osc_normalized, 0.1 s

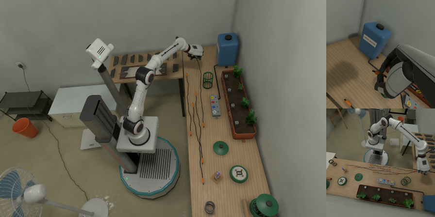R 484 683 243, 0 20 -98, 94 34 7, 0, tips 25 53 154, 26 79 156, 9 64 89, -14 61 79, -31 59 72. Base. Camera 503 -638 1402, -18 55 -81, 98 10 -14

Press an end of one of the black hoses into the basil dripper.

[0.016, -0.032, 0.082, -0.018, -0.083, 0.157, 0.99, 0.000, 0.000, 0.000, 0.000, 0.000, 0.000, 0.000, 0.000, 0.000, 0.000, 0.000, 0.000, 0.000, 0.000, 0.000, 0.000, 0.000, 0.000]
